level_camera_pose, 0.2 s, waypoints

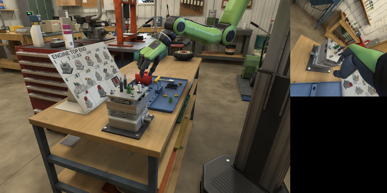R 4 227 721, -25 95 19, -72 -5 -70, 17, tips 15 25 124, 15 69 126, 6 43 74, -10 40 66. Base. Camera 1240, 0 42 91, 100 1 0
R501557430475595519428495430017t500500500i500500500m500500500r500500500 B500500500

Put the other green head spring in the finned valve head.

R509562439476595520426495433017t500500501r500500499
